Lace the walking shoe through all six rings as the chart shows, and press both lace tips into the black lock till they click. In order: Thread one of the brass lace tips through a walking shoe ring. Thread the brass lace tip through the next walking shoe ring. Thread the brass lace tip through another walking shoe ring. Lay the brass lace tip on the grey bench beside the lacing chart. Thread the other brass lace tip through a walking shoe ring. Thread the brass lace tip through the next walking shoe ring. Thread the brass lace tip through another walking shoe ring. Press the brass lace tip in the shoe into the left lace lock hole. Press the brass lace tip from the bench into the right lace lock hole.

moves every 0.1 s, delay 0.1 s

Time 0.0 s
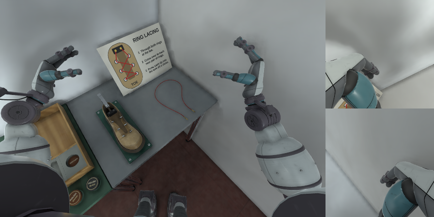C558 R566583354419483557558457569119t521486652i530630654m506630655e625635202 L418586356587484547547500412119t521513652i530370654m506370654e399644204 E505558

hold
B497500504
B490501514
B479502527
B469502541
B459502553
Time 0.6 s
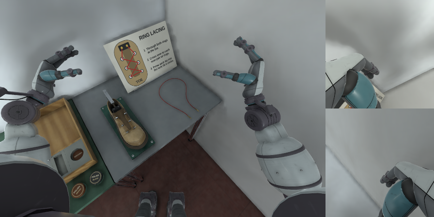C558 R566584354419484557558457570119t521486652i530630654m506630655e625635201 L418586356587485547547500412119t521513652i530370654m506370654e399643206 E505558

B452502563
B446502571
B443502576
B441502578
B442502577
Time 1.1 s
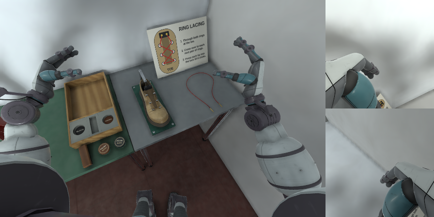C558 R566583354419483557558457569119t521486652i530630654m506630655e625635202 L418586356587484547547500412119t521513652i530370654m506370654e400643210 E505558

B444502574
B448502569
B455502560
B463502550
B472502537
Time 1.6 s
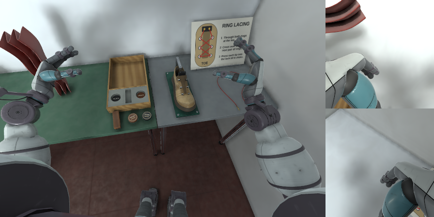C558 R566583355419483557558456569119t521486652i530630654m506630655e625635203 L418586356587484547547501412119t521514652i530370654m506370654e400644209 E505558

B482501524
B493500510
hold
hold
hold
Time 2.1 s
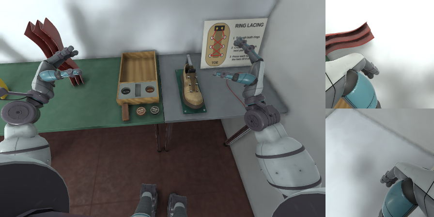C558 R566583354419483557558457569119t521486652i530630654m506630655e624635202 L418586356587484547547500412119t521514652i530370654m506370654e399643204 E505558

hold
hold
hold
hold
hold
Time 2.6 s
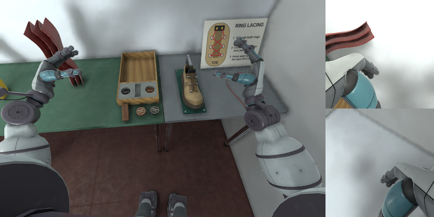C558 R566583354419483557558457569119t521486652i530630654m506630655e625635203 L418586356587484547547500412119t521514652i530370654m506370654e399644205 E505558

E491496
E467485
E435471
E409459
E402455
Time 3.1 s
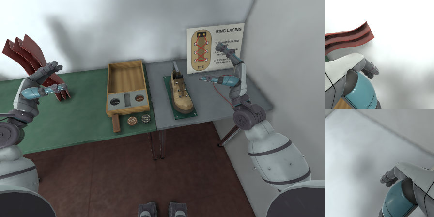C554 R546585361412483544546457577119t521486652i530630654m506630655e628636220 L400587340579484559560500420119t521514652i530370654m506370654e405645188 E496554

E417462
E448476
hold
hold
hold
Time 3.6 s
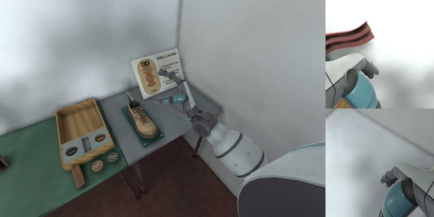C545 R500588366402483512518457588119t521486652i530630654m506630655e624639260 L369591297555484582583500445119t521514652i530370654m506370654e424648155 E477546

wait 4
Ri498500500m500488500
Ri495500500m500458491
Ri493500499m501433464
Ri494500499m503441446
Rm501469455
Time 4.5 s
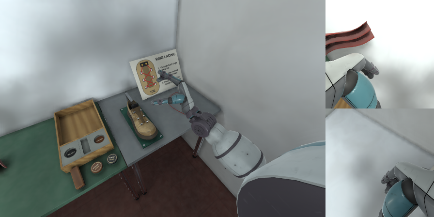C545 R500588366402483511518457588100t521486652i525629653m507586643e624640260 L369591297554484583584500445119t521514652i530370654m506370654e425648154 E477545

Rm501491478
Rm501497491
Rm500499493
Rm500500495
Li499500500m500504500
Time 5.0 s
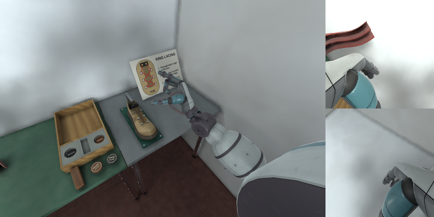C545 R500588366402483511518457588085t521486652i522629653m508554595e624640260 L369591297554484583584500445119t521514652i530370654m506370654e425648154 E477545

Li496500500m500529496
Li494500499m501562475
Li493500499m502563452
Lm502540448
Lm502516468
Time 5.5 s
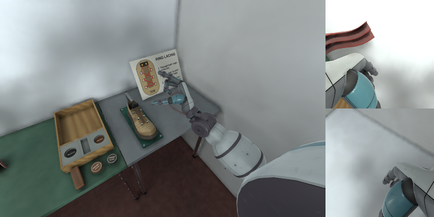C545 R500588366402483511518457588085t521486652i522629653m508554593e624640260 L369591297554484583584500445092t521514652i524371653m507430630e425648154 E477545

Lm501504489
Lm500502493
Lm500501495
hold
hold
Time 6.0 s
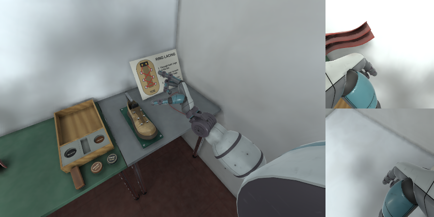C545 R500588366402483511518457588085t521486652i522629653m508554593e624640260 L369591297554484583584500445085t521514652i522370653m508445594e425648154 E477545

hold
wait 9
R502504502500501497500t500503501i500490502 L503503503499500503500t500497501i500510502
R505509505499502494500t500506501i500486502 L507505506497501507500t500494501i500514502
R508512508499504490500t500509501i500485501 L514506511495502512500t500491501i500515501
R510513509499505487500t500510500i500488500 L520507515494502517500t500490500i500512500
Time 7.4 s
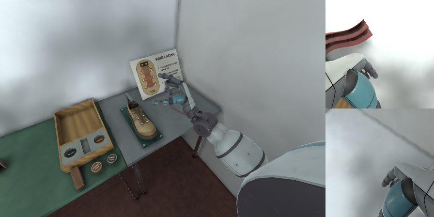C545 R501591367401489513517456588075t522491653i522618654m508554593e625639260 L371592298556490582583504444075t522509653i522382654m508446593e424648154 E477545

R511513509498506484500t500510500i500490500 L525509518493503520500t500490500i500510500
R513511510499507483500t500511500i500490496 L527509519493504522500t500489500i500510500
R514507510499508483500t500511500i501489490 L528509520493505523500t500489500i500511500
R514506511499508484500t500510499i502490485 L527510521493505523500t500489500i500511500
R515506511499508484500t500510494i502491485 L527510521493505524500t500489500i500511500
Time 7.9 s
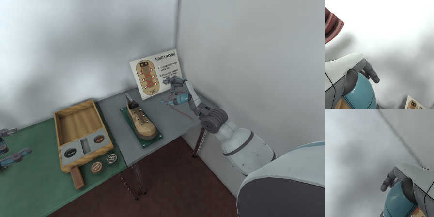C545 R507597373405517525514454587048t522507653i523598647m508554593e627638257 L384598308558522578573527438049t522493653i522400654m508446593e415645155 E477545

R515507511498508485500t502511487i502491491 L529509521494506524500t500489500i501511500
R516511510497508485500t502511482i501491496 L530509520494507524500t500489500i501511500
R516514510496508485500t501509486i501490499 L529510520495507524500t500490500i501511500
R517516510496509485500t500508492i501490500 L529510520495507524500t500490500i501511500
R517518510495509486500t500509498i500495500 L529510521495507523500t500490500i500504500e480497523
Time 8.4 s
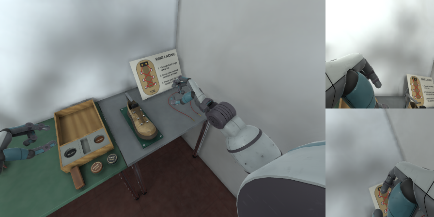C545 R516604379417543536514454588024t524524634i526583635m508554593e627638256 L399605319549554568549548427024t521476653i523416655m508446593e402641160 E477545

R518519510494509487500t501508499i501495500 L529509521496508523500t500490500i500504500e481497526
R518520510494509487500t500506500 L530510521497508524500t500490500
R518521510493509487500t500507500 L531511521497508524500t500498499i501505499m500500499
R519522509493510487500t500499499i500498499e498500508 L531511520497508524500t501488497i502516496m500500497
R519522509492510488500t501505498i501492497m500500497e498501508 L530510520497509523500t500499500i500500501m500499500
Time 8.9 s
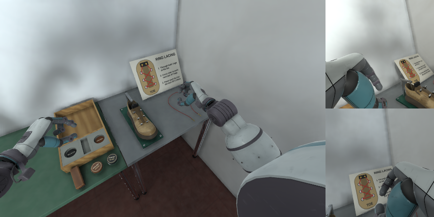C545 R527616384436565542518460590010t524536633i527577635m508554593e624640257 L414612330529576559515557419009t522464653i524424654m508446593e393640174 E477545

R519524509492510488500t501500500i499500500m500501500e495502509 L530511520497509523500t499499501m500500501
R519525509491510489500t500503501i500502501m500500501e494502510 L530512521497509523500t500499500i500498500m500500501
R519528509490511489500 L531513521498509523500t500500501i500497500m500500501
R520528508490511489500t500504498i501496498m500500498 L532512520498509523500
R520529508489511489500t500501500i500501500m501500500 L532512520498508523500i499496501
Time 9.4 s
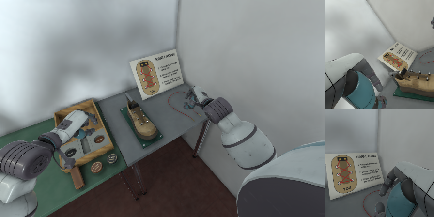C545 R538630389459582540529469591007t524538633i527576635m508554593e622641261 L429619340503585552479552417005t522461653i524425654m508446593e387639193 E477545

R520530507489512489500t500501500m500500501 L531512520498508524500
R520530508488512490500m500500501e491502517 L531513520498509524500
R520532507487512490500e491501519 L531513519498509524500
R520532507487512490500e488501520 L531513519498509524500
R519534506486513490500e485503521 L532514519498509525500
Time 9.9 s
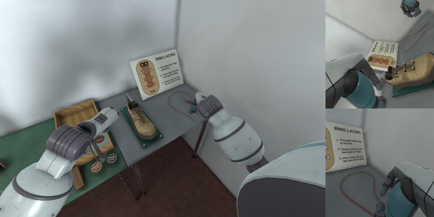C545 R550647392482594528543482588006t524539633i527577635m509554593e617642268 L444625350473581551448532421007t521462654i523423655m508445593e389639215 E477545

R519534506485513490500 L530513519498508525500
R516531506486512491500 L526513516498507522500
R513525505488510493500 L521509513498506518500
R509518503491507495500 L516507509499504513500
R506512501493504496500 L511504506500503509500
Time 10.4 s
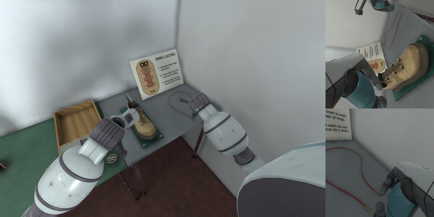C545 R559662393499600507559495580006t524539633i527577635m509554593e609643278 L456631359449567553431505428007t522462654i523423655m508445593e394638234 E477545

R503505500 L505503503
R500501500499501499500
hold
L500500499500500500500
hold
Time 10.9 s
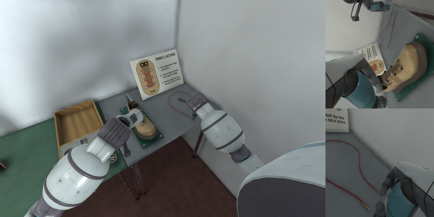C545 R561665394502600503562497579006t524539633i527577635m509554593e607644281 L458632360446564554429501429007t522462654i523423655m508445593e396638238 E477545

hold
R497510500
R493520499500499500500
R491525497e497504493
R492522498
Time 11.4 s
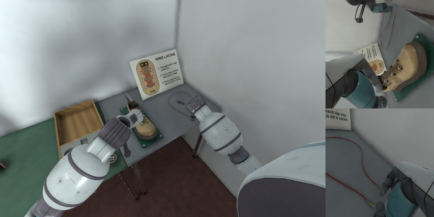C545 R559670393502600502561497579006t524539633i527577635m509554593e606644280 L458632360446564554430501429007t522462654i523423655m508445593e396638238 E477545

R497517500
R501512501
R502506501
hold
hold
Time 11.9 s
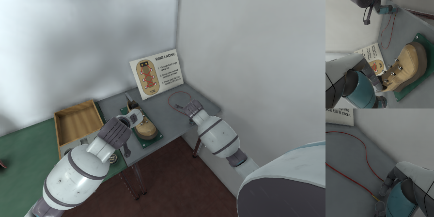C545 R558677393502600502561497579006t524539633i527577635m509554593e605646278 L458632360446564554430501429007t522462654i523423655m508445593e396638238 E477545

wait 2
R501501500
R501502500
R502502500
R502502501
R502502501
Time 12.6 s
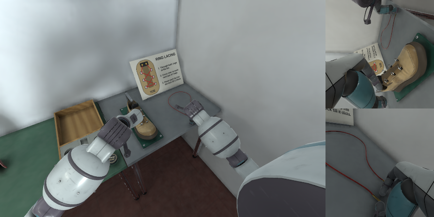C545 R559677393502600503561497579006t524539633i527577635m509554593e605646277 L458632360446564554430501429007t522462654i523423655m508445593e396638238 E477545

R501502501
R501502500
R501502500
R502502500
R502502501
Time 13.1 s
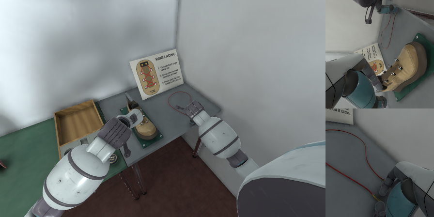C545 R559678394502600503561497579006t524539633i527577635m509554593e606646277 L458632360446564554430501429007t522462654i523423655m508445593e396638238 E477545

hold
R501501501
hold
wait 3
R500501500
R501502500
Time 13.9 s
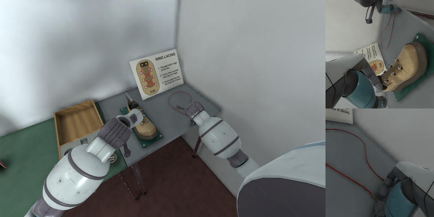C545 R560679394502600503561497579006t524539633i527577635m509554593e606646277 L458632360446564554430501429007t522462654i523423655m508445593e396638238 E477545

R502503501
hold
R501502501
R501502500
R502502500
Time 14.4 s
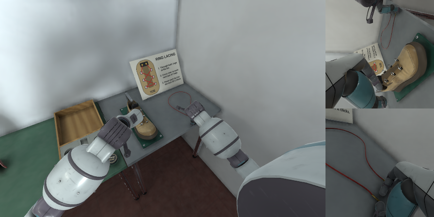C545 R560680394502600503561497579006t524539633i527577635m509554593e606646277 L458632360446564554430501429007t522462654i523423655m508445593e396638238 E477545

R500500500
hold
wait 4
Rt500501500i500499500
Rt500505500i500496500
R500501501
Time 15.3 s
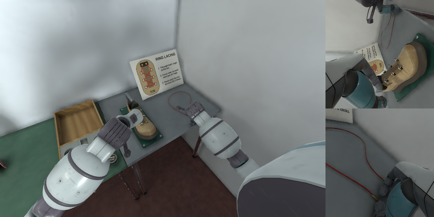C545 R561680394502600503561497579006t525539633i527577635m509554593e606646277 L458632360446564554430501429007t522462654i523423655m508445593e396638238 E477545

R499501501i500496500
Rt500503500i501496500
R500502500i501496500
Rt499503500i500496500
R500501500t500503501i500496501
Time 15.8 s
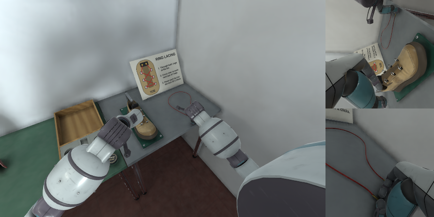C545 R560680395502600503561496579000t524545633i528571635m509554593e606646277 L458632360446564554430501429007t522462654i523423655m508445593e396638238 E477545

Rt500503501i500496501
Rt500503501
Rt500500499i500499500
Rt500502498i500498499m500500499
Rt501504497i501496497m500499496
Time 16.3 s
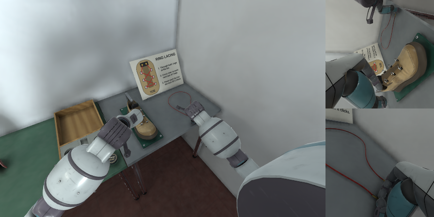C545 R560680395502600503561496579000t524548634i527567636m509554593e606646277 L458632360446564554430501429007t522462654i523423655m508445593e396638238 E477545

Rt501505497
R499496499500498500500i501496498m500500496 L505501501
R498488499500496500500m500500496 L511502501500501500500
R493484499501489500500m500500496 L516503501499501500500
R488484497503480501500m500500496 L517503502499501499500
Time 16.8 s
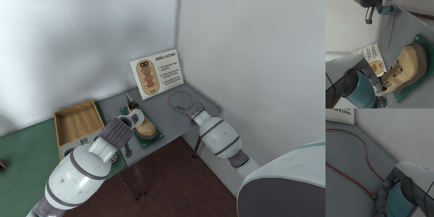C545 R560678394502600503559496581000t525548633i528567635m509554587e607645277 L460632360446564555429501429007t522462654i523423655m508445593e398638238 E477545

R484486496503474501500 L517503502499501499500
R483486495503472501500m500500496e535480497 L516503501
R482486496503471501500e536476500 L515503501500501500500
R482487495503470501500m500500497e536474501 L515504501499502500500
R482486495503470501500m500501498e534472504 L516503501499502499500
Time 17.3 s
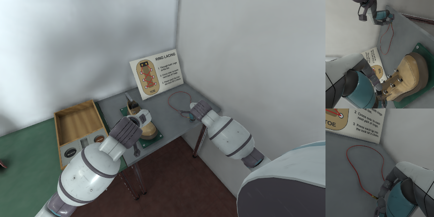C545 R552671393500600508519492598000t525548633i528567635m509554581e621637276 L469634361448565555428501430007t522462654i523423655m508445593e403640242 E477545

R482487495503470502500e534470507 L516503501
R482487496503470502500m500502498e532467511 L516503502500501499500
R482487496503471502500e530464515 L516504502
R480486496503471502500e527462519 L515502502499501500500
R479488495503470502500e523461522 L515504501
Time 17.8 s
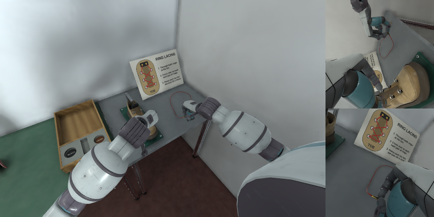C545 R542664391495599512467487593000t525548633i528567635m509556579e637621282 L477635362450566555426501432007t522462654i523423655m508445593e408642245 E477545

R477490495503470502500e517462525 L516503502499502499500
R476489496503470502500e511465528 L516503502
R474491495502470501500e504471529 L515504501
R473493494502470501500e497480528 L515505501499501499500
R471491495503470502500 L516501502
